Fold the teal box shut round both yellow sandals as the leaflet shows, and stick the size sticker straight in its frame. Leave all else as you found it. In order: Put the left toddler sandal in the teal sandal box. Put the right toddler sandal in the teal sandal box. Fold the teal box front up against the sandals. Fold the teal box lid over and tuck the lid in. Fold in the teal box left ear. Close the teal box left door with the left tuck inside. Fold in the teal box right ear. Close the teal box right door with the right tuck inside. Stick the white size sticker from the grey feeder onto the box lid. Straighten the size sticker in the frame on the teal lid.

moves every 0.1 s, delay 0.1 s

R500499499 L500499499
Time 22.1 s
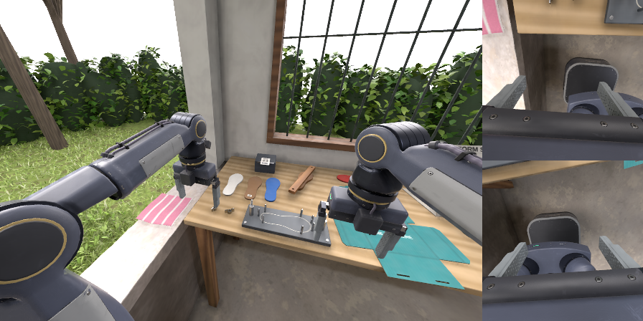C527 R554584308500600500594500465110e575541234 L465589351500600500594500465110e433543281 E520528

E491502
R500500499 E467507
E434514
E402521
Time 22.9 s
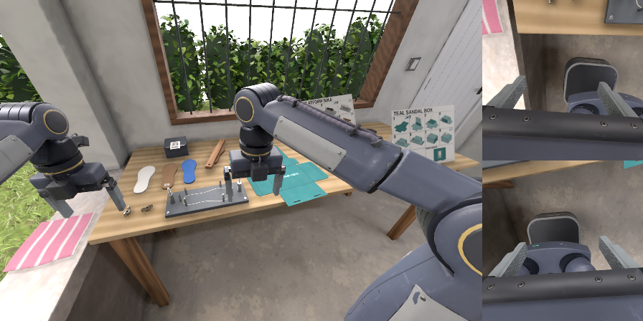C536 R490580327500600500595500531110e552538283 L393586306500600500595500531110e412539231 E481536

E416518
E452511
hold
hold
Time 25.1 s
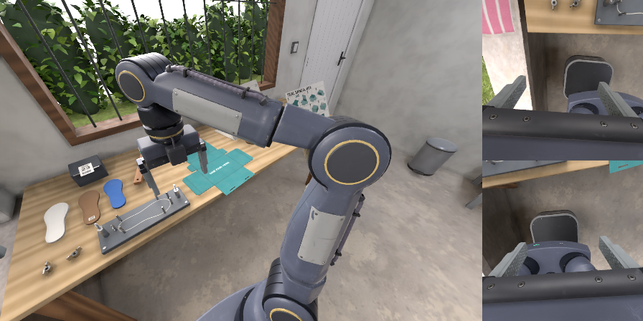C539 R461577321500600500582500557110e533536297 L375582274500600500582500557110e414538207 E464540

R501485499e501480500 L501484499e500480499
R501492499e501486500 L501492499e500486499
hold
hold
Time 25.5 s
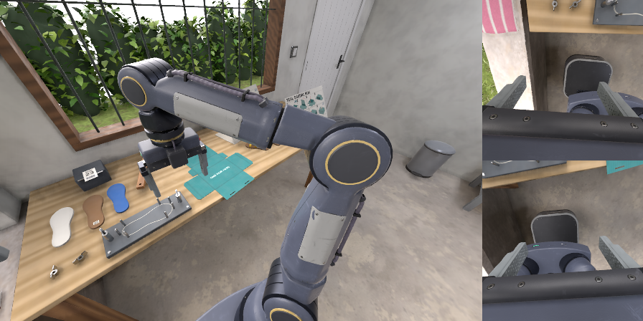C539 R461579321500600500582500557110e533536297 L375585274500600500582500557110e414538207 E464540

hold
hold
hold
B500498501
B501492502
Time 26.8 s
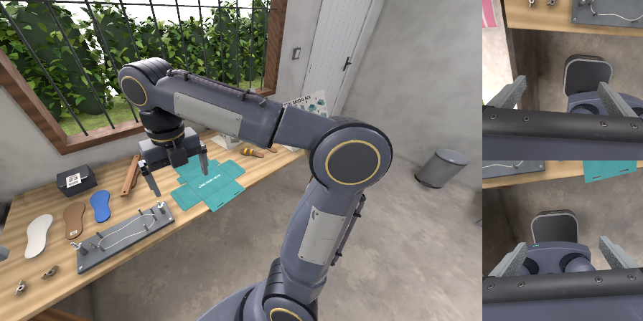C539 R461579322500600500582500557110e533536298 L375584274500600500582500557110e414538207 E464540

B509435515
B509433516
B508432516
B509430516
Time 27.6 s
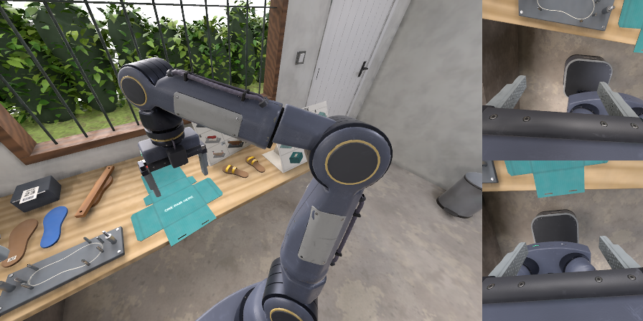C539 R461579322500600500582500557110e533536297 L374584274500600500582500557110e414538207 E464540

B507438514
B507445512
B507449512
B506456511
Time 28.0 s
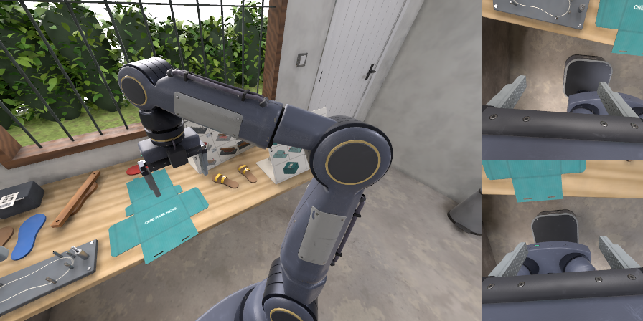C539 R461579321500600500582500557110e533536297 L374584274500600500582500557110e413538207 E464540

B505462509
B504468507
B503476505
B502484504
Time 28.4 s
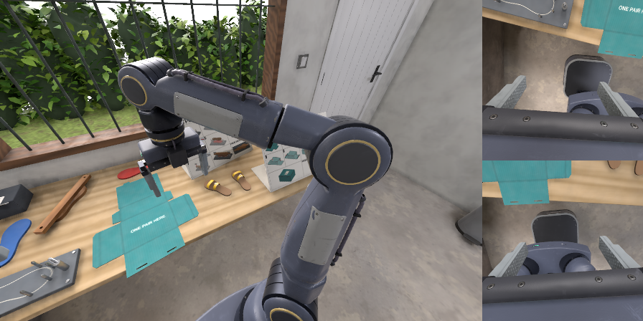C539 R461578321500600500582500557110e533536297 L374584274500600500582500557110e414538207 E464540

B501493502
hold
hold
hold
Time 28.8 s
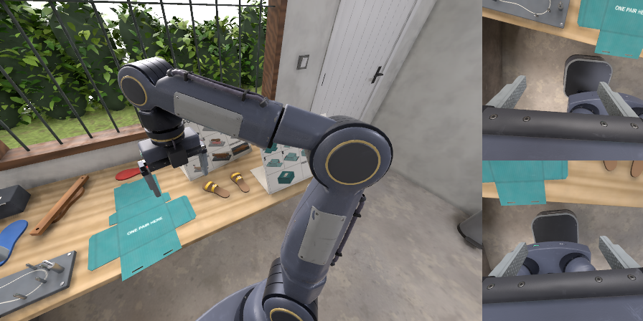C539 R461578321500600500582500557110e533536297 L375584274500600500582500557110e414538207 E464540

hold
E503500
E521506
E551516
E584526
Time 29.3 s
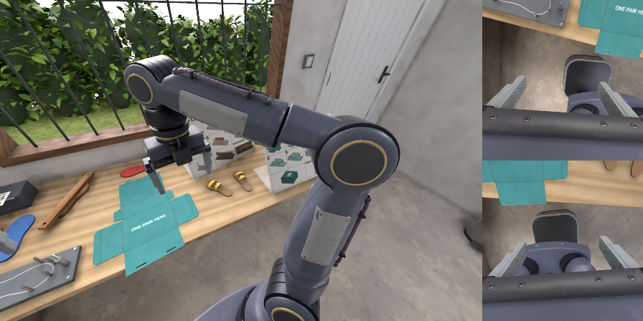C541 R469578324500600500586500550110e539536294 L379584284500600500587500550110e413537214 E469541

E605532
E607533
E589527
E556517
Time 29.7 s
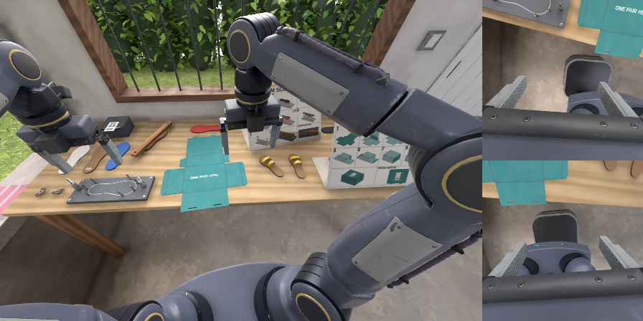C549 R513575328500600500600500509110e563533271 L414581330500600500600500508110e415534253 E494549

hold
hold
hold
hold
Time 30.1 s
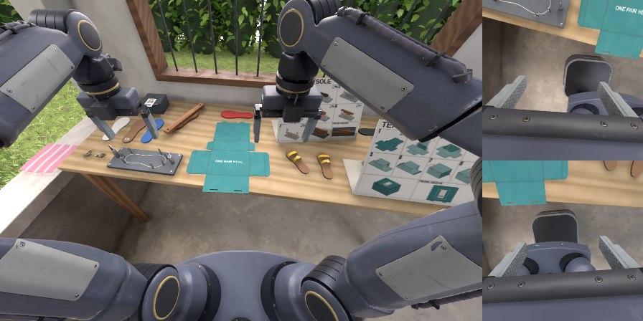C550 R522574327500600500600500499110e567532265 L424580338500600500600500499110e418534261 E500551

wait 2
R510515510500497500496
R519531522500494500491
R524538527500493500500
R523536526500493500487
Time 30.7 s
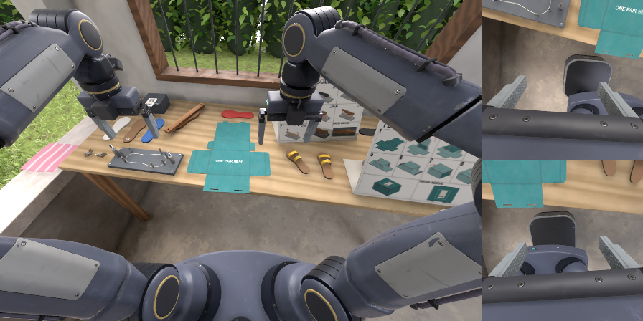C550 R528583333500600499600500505110e568533267 L424580338500600500600500499110e418534261 E500551

R522535524501493500500
R523536525501492500496
R523535525501493500500
R523536526501493500495
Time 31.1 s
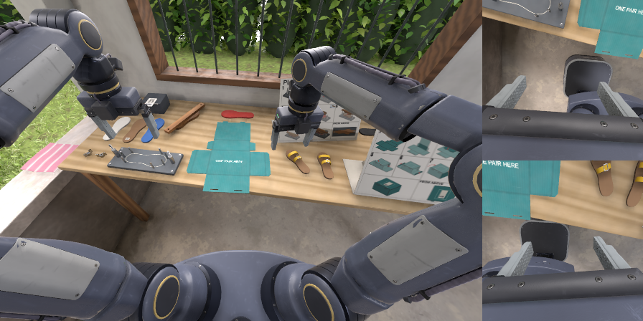C550 R538599344500600499599500516093e568535274 L424580338500600500600500499110e418534260 E500551

R523536526500493500500
R522536526500493500496
R522535526501493500500
R522535525501493500495
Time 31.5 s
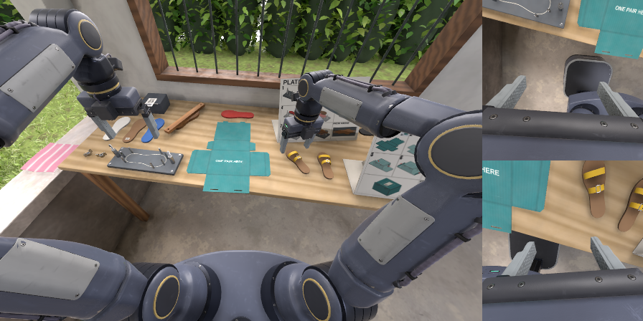C550 R547616356500600499596500527084e568539284 L424580337500600500600500499110e418534260 E500551

R523536526501493500500
R523536526501493500496
R522536525501493500500
R521533524501493500500
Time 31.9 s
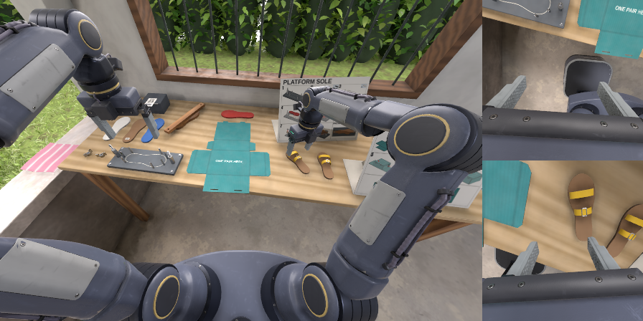C550 R558632368500600499593500537075e570547297 L424580337500600500600500499110e418534260 E500551

R513520515
hold
R500499499
hold
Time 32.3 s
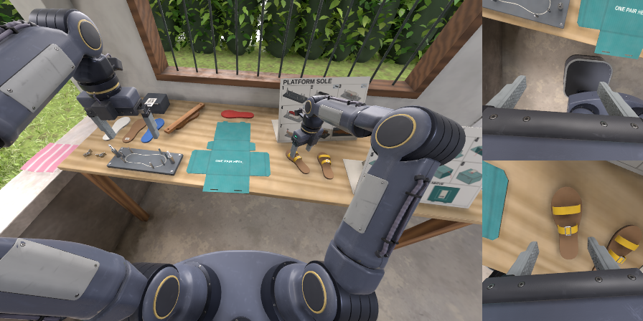C550 R562639373500600500591500542075e571550301 L424580337500600500600500499110e417534260 E500551

hold
hold
R499498499
hold
hold
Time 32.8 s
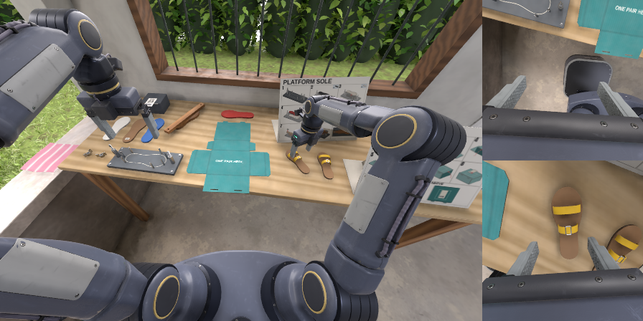C550 R562639373500600500591500542075e571550301 L424580337500600500600500499110e418534260 E500551

hold
R504512503
R506525507500501500500
R505528506
R503525503500501500500
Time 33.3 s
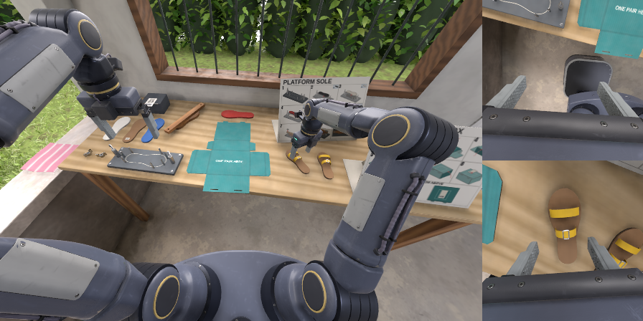C550 R563646375500600500591500541075e572554305 L424580337500600500600500499110e417534260 E500551

R501523500
R500520499
R500512499
hold
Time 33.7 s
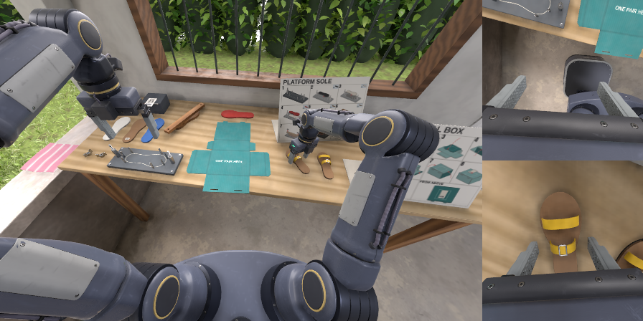C550 R564656375500600500592500540075e572557308 L424580337500600500600500499110e418534260 E500551

hold
R500499499500500500471
hold
hold
hold
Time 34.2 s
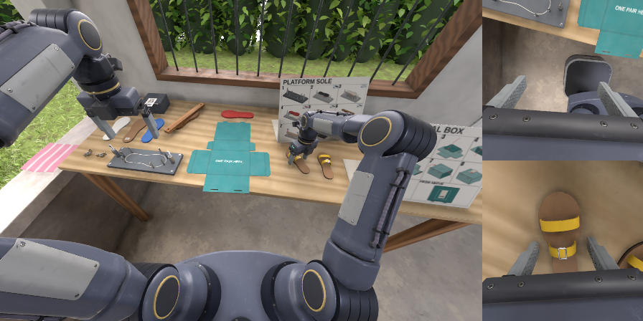C550 R564656375500600500592500540059e572557309 L424580337500600500600500499110e418534260 E500551

hold
hold
hold
R500499499500500500490
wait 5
R497479499501499500500 L502506505498492498490
R493462499501497500500 L504513511497485497480
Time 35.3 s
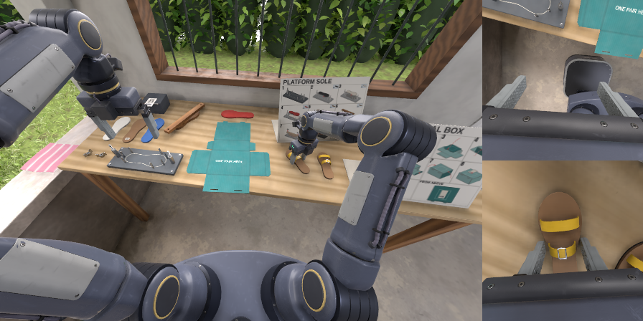C550 R564653375500600500591500541053e571556307 L424581338501600499600499504110e418534262 E500551

R482464501500493500500 L504517513496482496500
R472480502499489500500 L504516512496483496470
R461491503500486500500 L505516513496483496500
R455497502500483500500 L505515513497482497474
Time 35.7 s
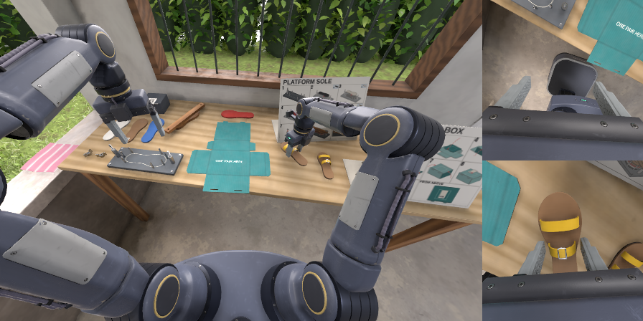C550 R552642376500600500584500554053e567553306 L427588344508599493595494530081e419535270 E500551

R453499502500482500500 L505516513497482497500
R453500503500482500500 L505516513496482496490
R453501503500482500500 L505515513496482496500
R452500503501481500500 L505515513497482496490
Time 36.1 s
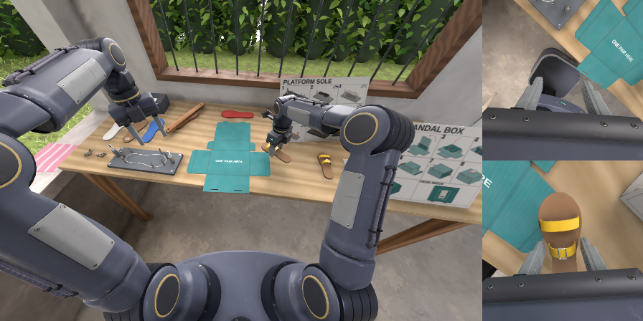C550 R531643378500600499566500575053e559555311 L429596351515598490583493555060e419537277 E500551

R453500502501482500500 L506515513497483496500
R453500502500482501500 L505515514496483496490
R453500503500482501500 L505515514496482496500
R453500503500482500500 L506515514497482496490
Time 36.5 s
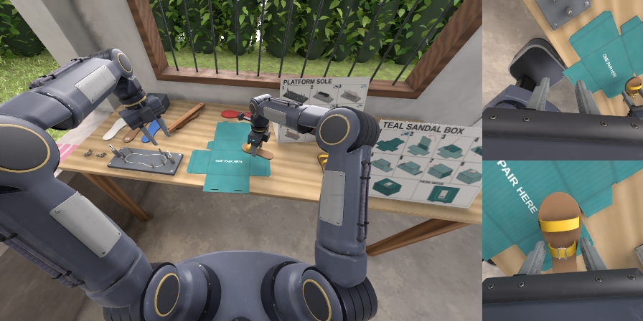C550 R510643380500600500542500591053e549560316 L431603357524597490565492576040e420540284 E500551

R453499503501482500500 L506515513497482497500
R454500503501482500500 L505515514497483497490
R454500502500482500500 L506515514496483496500
R456500502500483500500 L505516514496482496490
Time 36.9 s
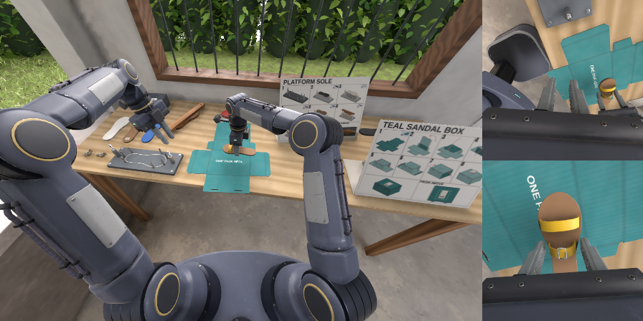C550 R489643382500600500515500599053e535567321 L434610364532595492541494591020e420543291 E500551

R475500502501490501500 L505515514497483496500
L506514514497483496491
L507514514497482497500
L505514514497483497500
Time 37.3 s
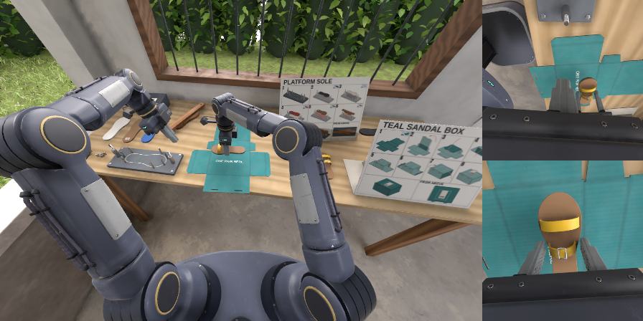C550 R483643383499600500506500600053e531570321 L436617370538592496515498599000e421546296 E500551

L503508508498490498500
hold
hold
hold
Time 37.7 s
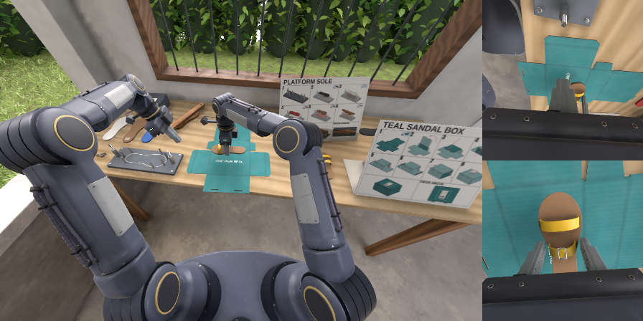C550 R483643382499600500506500600053e531570321 L436619373540591498506500600000e421547298 E500551

hold
hold
L501499498
L502498498
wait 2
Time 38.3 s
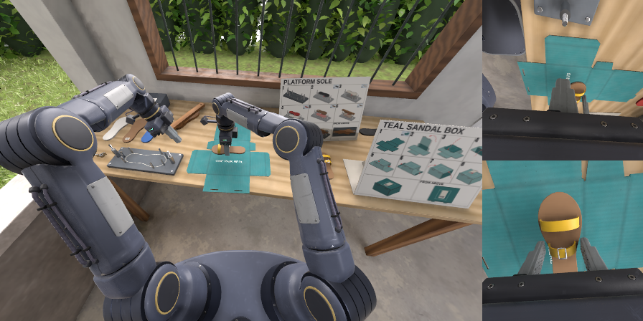C550 R483643383499600500506500600053e531570321 L437619372540591498506500600000e421547297 E500551

R501499499
hold
R501505499
R502517498
R502525498
R501525499
